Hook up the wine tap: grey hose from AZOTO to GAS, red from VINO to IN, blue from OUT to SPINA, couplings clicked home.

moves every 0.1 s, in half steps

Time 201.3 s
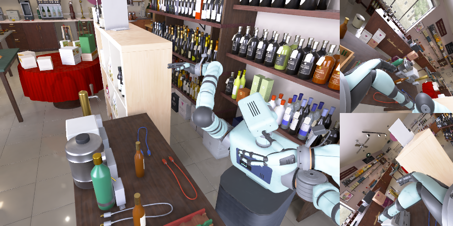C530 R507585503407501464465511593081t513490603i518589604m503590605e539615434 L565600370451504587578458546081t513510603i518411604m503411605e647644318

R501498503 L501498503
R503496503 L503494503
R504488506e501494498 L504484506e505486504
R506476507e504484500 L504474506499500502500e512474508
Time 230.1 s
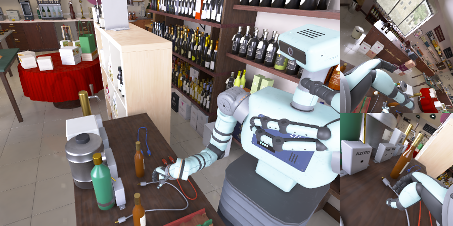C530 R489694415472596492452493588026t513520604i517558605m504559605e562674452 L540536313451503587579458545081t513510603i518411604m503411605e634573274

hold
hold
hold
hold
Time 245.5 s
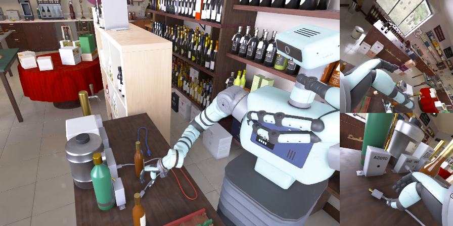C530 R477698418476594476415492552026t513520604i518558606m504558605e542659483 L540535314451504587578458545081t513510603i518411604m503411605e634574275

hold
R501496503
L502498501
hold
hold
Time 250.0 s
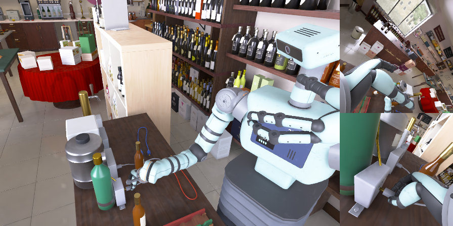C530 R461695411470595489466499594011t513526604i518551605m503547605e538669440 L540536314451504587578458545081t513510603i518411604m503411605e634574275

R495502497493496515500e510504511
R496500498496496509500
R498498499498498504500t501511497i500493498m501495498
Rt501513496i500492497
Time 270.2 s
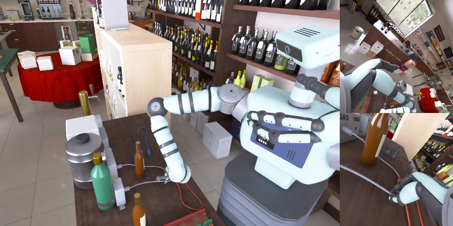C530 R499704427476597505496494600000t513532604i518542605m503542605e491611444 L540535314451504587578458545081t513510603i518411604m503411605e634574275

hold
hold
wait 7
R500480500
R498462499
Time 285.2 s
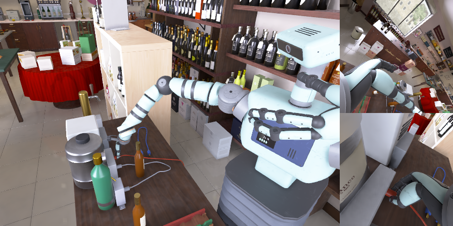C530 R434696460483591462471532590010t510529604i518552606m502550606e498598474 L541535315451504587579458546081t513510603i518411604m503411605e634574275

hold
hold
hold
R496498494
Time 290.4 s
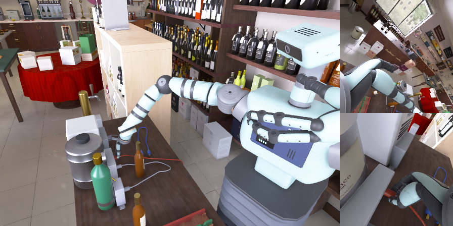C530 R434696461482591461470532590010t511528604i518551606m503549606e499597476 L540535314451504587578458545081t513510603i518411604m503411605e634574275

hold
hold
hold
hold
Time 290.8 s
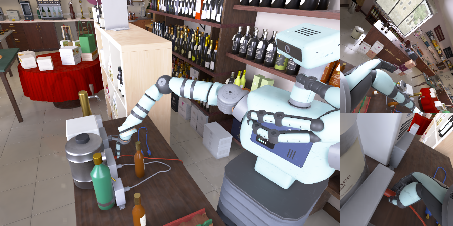C530 R434696461482591461470532590010t511528604i518551606m503549606e499597476 L540535314451504587578458545081t513510603i518411604m503411605e634574275

hold
hold
hold
hold
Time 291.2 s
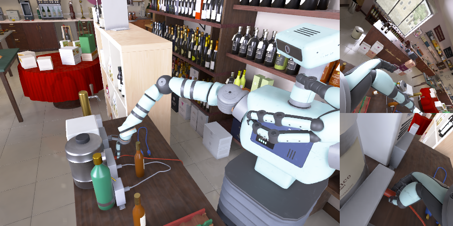C530 R434696461482591461470532590010t511528604i518551606m503549606e499597476 L540535314451504587578458545081t513510603i518411604m503411605e634574275

hold
hold
hold
hold
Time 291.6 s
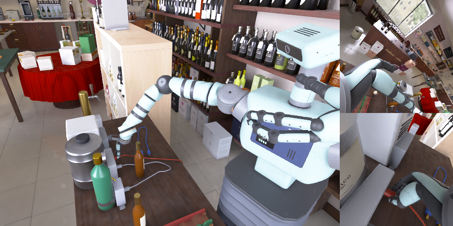C530 R434696461482591461470532590010t511528604i518551606m503549606e499597476 L540535314451504587578458545081t513510603i518411604m503411605e634574275

hold
hold
hold
hold
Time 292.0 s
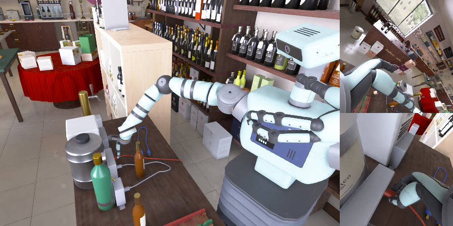C530 R434696461482591461470532590010t511528604i518551606m503549606e499597476 L540535314451504587578458545081t513510603i518411604m503411605e634574275

hold
hold
hold
hold
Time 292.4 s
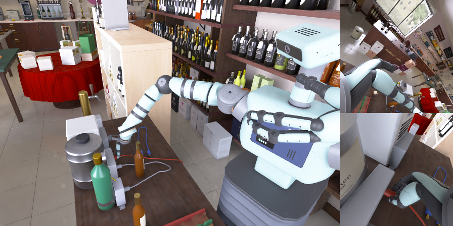C530 R434696461482591461470532590010t511528604i518551606m503549606e499597476 L540535314451504587578458545081t513510603i518411604m503411605e634574275

hold
hold
hold
hold
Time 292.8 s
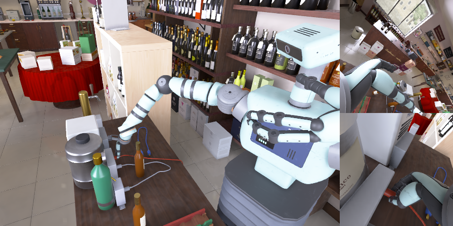C530 R434696461482591461470532590010t511528604i518551606m503549606e499597476 L540535314451504587578458545081t513510603i518411604m503411605e634574275

hold
hold
hold
hold
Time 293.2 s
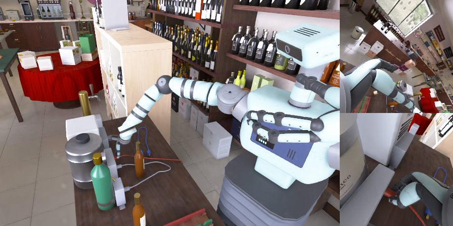C530 R434696461482591461470532590010t511528604i518551606m503549606e499597476 L540535314451504587578458545081t513510603i518411604m503411605e634574275

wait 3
R502496501t500512496i500493498m500496498
Rt501500500i500499500m500499500
R502494501t500499500i500501500m500501500
R502492501t500499500i500502500m500502500
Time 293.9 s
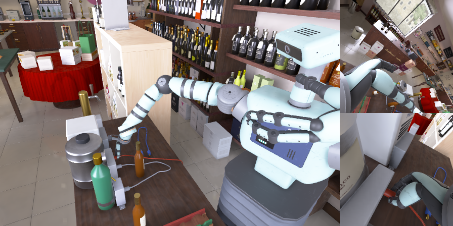C530 R434696461482591461470532590013t511526604i518552606m503550606e499597476 L540535314451504587578458545081t513510603i518411604m503411605e634574275

R505484504t500499500i500502500m500502500
R507474508t500498500i500503500m500503500
R510460507504504502500t500494500i500506499m500508499
R514444504507508503500t501495500m501507499
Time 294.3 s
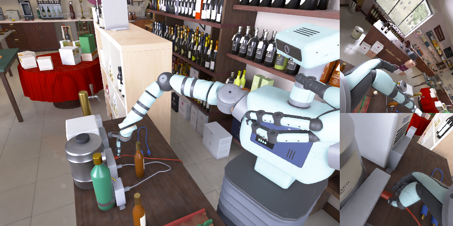C530 R434692462482591462471532590017t511524604i518555606m503553606e500593479 L539535314451504587578458545081t513510603i518411604m503411605e634574275

R520428496512512503500
R527420484517514501500i500501500
R538428471517512497500
R546446462514510493500
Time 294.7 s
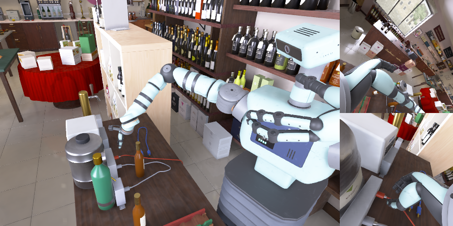C530 R440675460477594475480521596026t512520604i518559605m504559605e503584482 L540535314451504587578458545081t513510603i518411604m503411605e634574275

R543466469512510492500
R535484481510508493500
R520494490
hold
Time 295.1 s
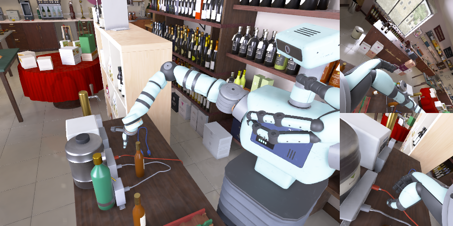C530 R447671455479596482486515598026t512520604i518559605m504559605e503582481 L540536314451504587578458545081t513510603i518411604m503411605e634574275

hold
hold
hold
B499496500
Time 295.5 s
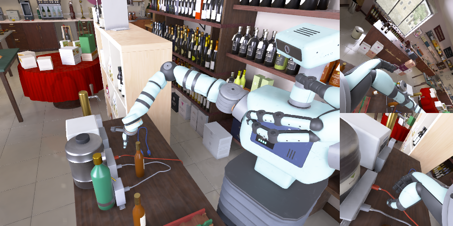C530 R447671455480596482486515598026t512520604i518559605m504559605e503582481 L540535314451504587578458545081t513510603i518411604m503411605e634574275

B495488500
B491480500
B488472500
B486464500
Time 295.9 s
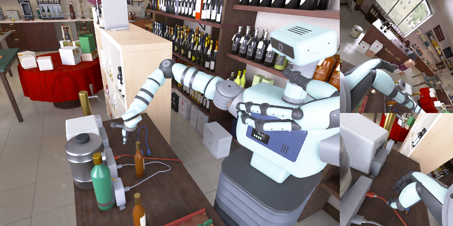C530 R445671465480596483486515598026t512520604i518559605m504559605e501582490 L537536323451503587578458545081t513510603i518411604m503411605e632574283

B483457501
B480451501
B478446500
B477443500
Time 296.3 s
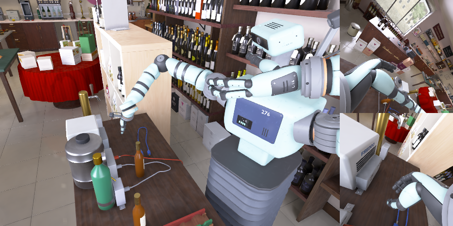C530 R437671489480596482485515598026t512520604i518559605m504559605e494582512 L530536348451504587578458545081t513510603i518411604m503411605e625574305

B476440500
B475438500
B474437500
B475438501
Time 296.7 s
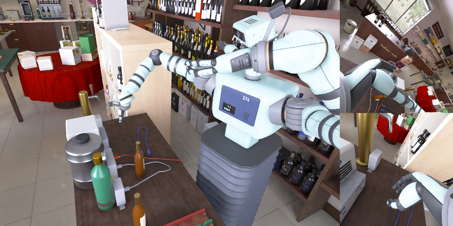C530 R429671514480596482485515598026t512520604i518559605m504559605e485582540 L522535373451504587578458546081t513510603i518411604m503411605e617574334

B476440501
B477444500
R504494495 B478447500
B480452500
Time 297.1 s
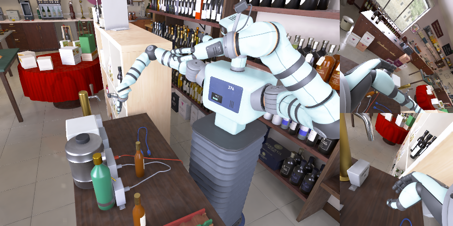C530 R420671543480596482485515598026t512520604i518559605m504559605e477582566 L513535403451504587578458546081t513510603i518411604m503411605e609574361

B483458500
B486465500
B489472500
B492480500
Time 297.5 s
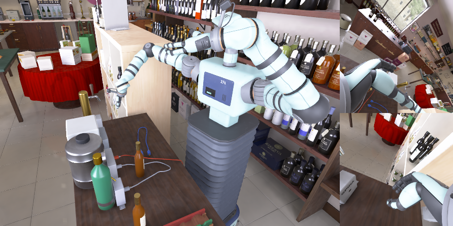C530 R416671559480596482485515598026t512520604i518559605m504559605e472582583 L509535419451504587578458546081t513510603i518411604m503411605e604574377

B495488500
hold
hold
hold
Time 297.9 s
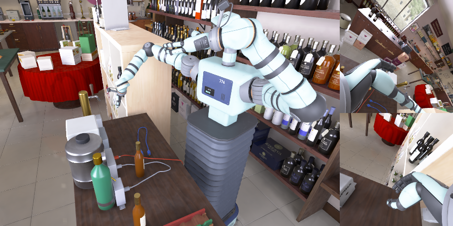C530 R416671560480596482485515598026t512520604i518559605m504559605e471582586 L509536419451504587578458546081t513510603i518411604m503411605e603574380

hold
hold
hold
hold
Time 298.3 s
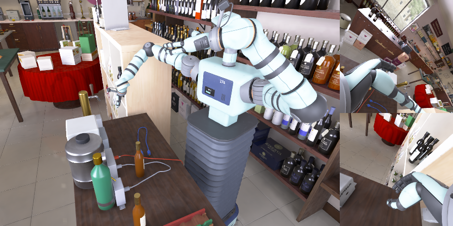C530 R415671560480596482485515598026t512520604i518559605m504559605e472582586 L508535420451504587578458546081t513510603i518411604m503411605e603574380

hold
R503496497
hold
R508500497
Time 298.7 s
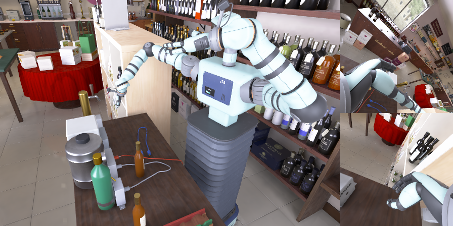C530 R416671560480596482485515598026t512520604i518559605m504559605e471582586 L509536419451504587578458546081t513510603i518411604m503411605e603574381

R522510495504504500500
R540522490509508500500
R560536484511510496500
R578546479511510494500
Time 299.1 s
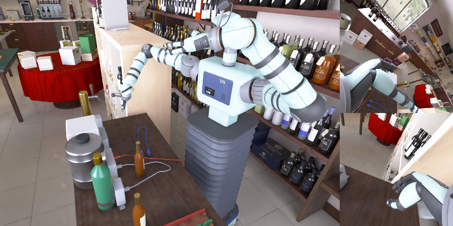C530 R424677558480597488490510599026t512520604i518559605m504559605e469584584 L508535420451504587578458546081t513510603i518411604m503411605e603574380

R588550477511506496500
R591548478508504497500
R592546481506502496500
R591546485508502497500
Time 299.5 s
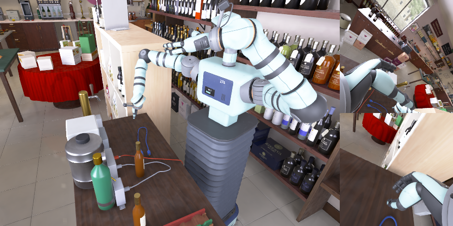C530 R446690553482598496494502600026t512520604i518559605m504559605e466591578 L509535420451504587578458546081t513510603i518411604m503411605e603574381

R590544486510500498500
R582538489509498500500
R562526494506498501500
R541516497504498500500
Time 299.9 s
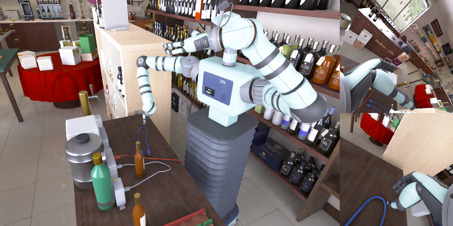C530 R462698551482598502493496600026t512520604i518559605m504559605e462600571 L509536419451504587578458546081t513510603i518411604m503411605e603574381

R520506500503498499500
hold
R502498501
hold
R497500501
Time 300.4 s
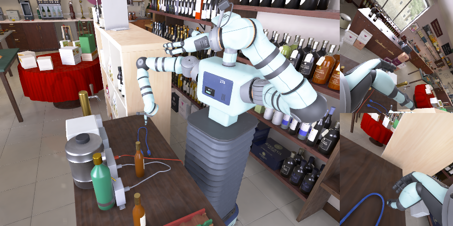C530 R463699551482598503492496600026t512520604i518559605m504559605e462601570 L509535420451504587578458546081t513510603i518411604m503411605e603574380

R488508501
R482516501
R478524501
R480526500
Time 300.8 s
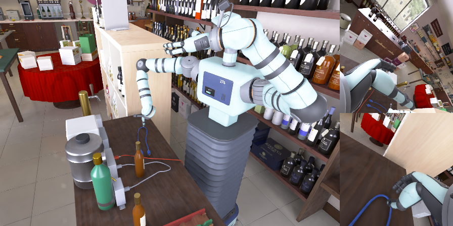C530 R458703551483598503492495600026t512520604i518559605m504559605e462604569 L509535419451504587578458546081t513510603i518411604m503411605e603574380

R488522501
R494516499
R498508499
hold
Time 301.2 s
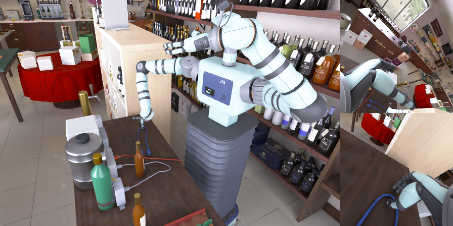C530 R457707551483598503492496600026t512520604i518559605m504559605e462607567 L509535420451504587578458546081t513510603i518411604m503411605e603574380

Rt501501500m500499500
Rt500504500i500496500m500495500
hold
Rt500504500i500496500m500495500
Rt500503500i500496500m500495500
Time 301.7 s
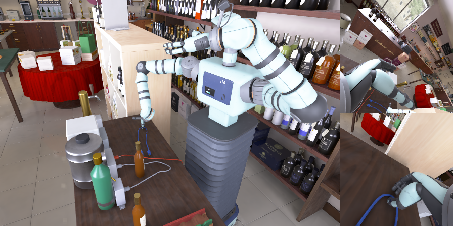C530 R457707551483598503492496600019t512524604i518555605m504554605e462607567 L509535420451504587578458546081t513510603i518411604m503411605e603574380

Rt500503500i500496500
Rt500503500i500495500m500495500
Rt500503500i500495500m500495500
Rt500504500i500496500
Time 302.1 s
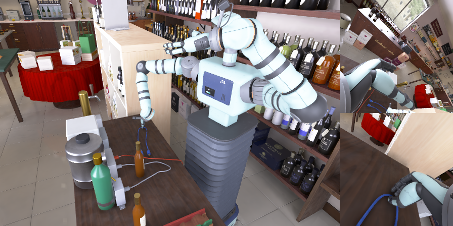C530 R457707551483598503492496600010t513527604i518550605m504549605e462607567 L509535420451504587578458546081t513510603i518411604m503411605e603574381

hold
Rt501500500m499500500
Rt500504499i500496499m500498500
R502500501t501509497i499493498m500497499
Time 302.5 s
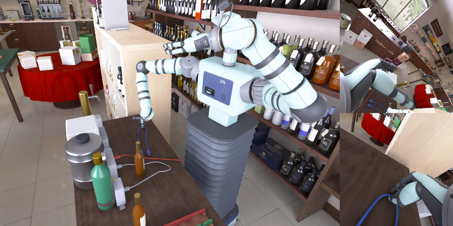C530 R457707551483598503492496600003t513531604i518546605m503546605e462607567 L509535420451504587578458546081t513510603i518411604m503411605e603574381

Rt501511496i499493497m500496498
Ri499495498m500497499
Ri500495498
hold
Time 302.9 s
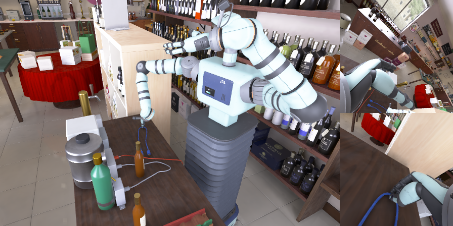C530 R457707551483598503492496600000t513533603i517544604m503545604e462607567 L509535420451504587578458546081t513510603i518411604m503411605e603574381

hold
hold
hold
R488498512t501507498
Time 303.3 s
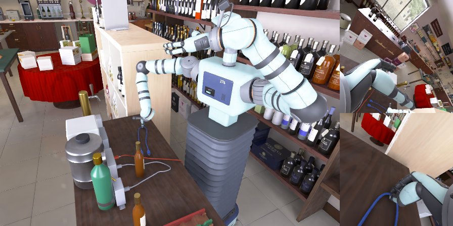C530 R457707551483598503492496600000t513533603i518544604m503545604e462607567 L509535419451504587578458546081t513510603i518411604m503411605e603574381

R474498523
R466498531
R460498534
R459498536t501506498i500497499
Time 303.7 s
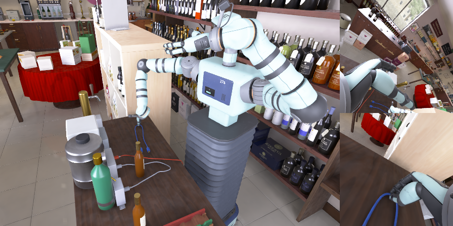C530 R448707558483598503492496600000t513533603i518543604m503544604e463605571 L509535419451504587578458546081t513510603i518411604m503411605e603574380

R459498536t501505499
R459496536t500504499i500498499m500499500
R460496534
R459498536t500503499i499499500
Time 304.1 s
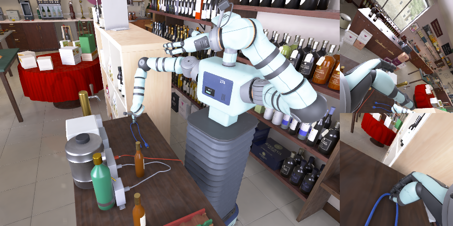C530 R439707566483598503492496600000t513533604i518543604m503544604e464603575 L509535420451504587578458546081t513510603i518411604m503411605e603574380

R459498536t500501499
R460496534i500500501m500500501
R460496534t501500500
R459498536i500501500
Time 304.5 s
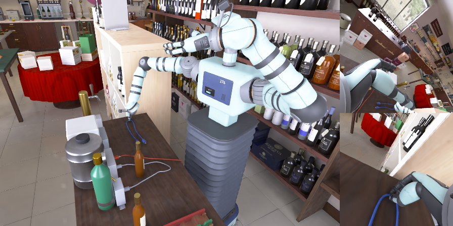C530 R429707574483599503492496600000t513532604i518543605m503544605e465603577 L509535420451504587578458546081t513510603i518411604m503411605e603574380

R460498534t500500501
R465498528
R474498523
R487498514
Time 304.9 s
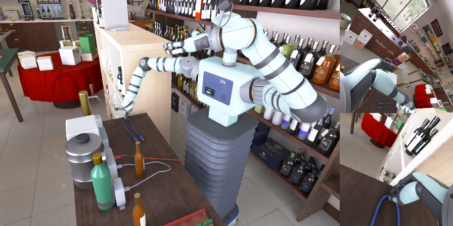C530 R422707579483598503492496600000t513532604i517544605m503544605e466604578 L509535420451504587578458546081t513510603i518411604m503411605e603574381

hold
Ri500500501
hold
Rt500500499
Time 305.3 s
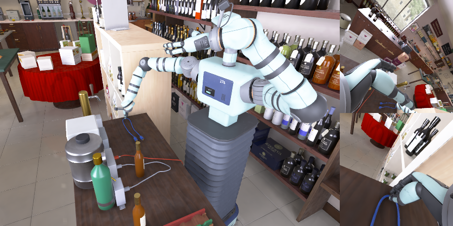C530 R422707580483598503492495600000t513532604i517544606m503544605e466604578 L509535420451504587578458546081t513510603i518411604m503411605e603574381

R502496501t500497500i501503500m500504501
Rt500492500i501510500m500509500
R502496501t500489500i500515500m500512500
R503492499t500491500i500512500m500511500
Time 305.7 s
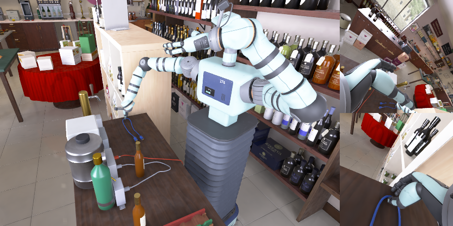C530 R422706580483598503492495600018t513524604i518555606m503553605e466604578 L508535420451504587578458546081t513510603i518411604m503411605e603574381

R505482498i500506500
R508472497i500502500
R515472483501502498500
R523476460499504497500
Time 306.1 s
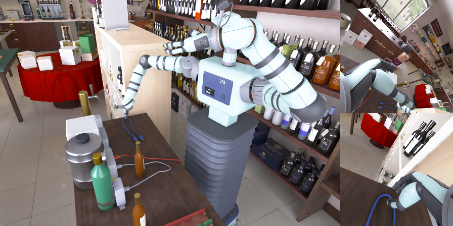C530 R424702577483599503493495600026t513520604i518559605m503558605e466600579 L509535420451504587578458546081t513510603i518411604m503411605e603574380

R534482441498506495500e489488477
R545486426498504495500
R553488419500502496500
R556488416
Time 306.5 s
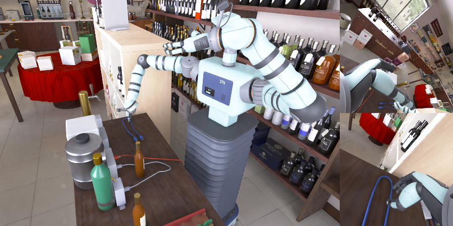C530 R434699560486599503496497600026t513520604i518559605m503558605e463598574 L508536420451504587578458546081t513510603i518411604m503411605e603574381

R558488417499502497500
R559490419
R562492418
R562492418
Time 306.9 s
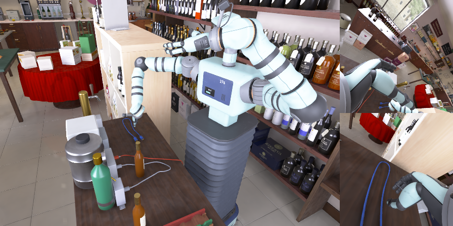C530 R447697541487599502496497600026t513520604i518559605m503558605e460600565 L509535420451504587578458546081t513510603i518411604m503411605e603574381

R561494420501500498500
R563494421
R565494422
R566496423
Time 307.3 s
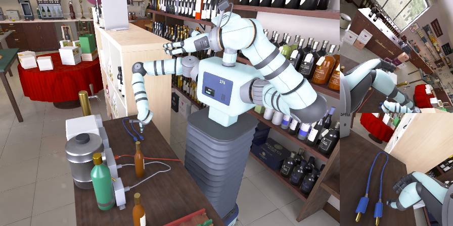C530 R461697523487599503496497600026t513520604i518559605m503558605e458604551 L509536419451504587578458546081t513510603i518411604m503411605e603574381

R566498425
R567498425
R567498425498498499500
R567500427
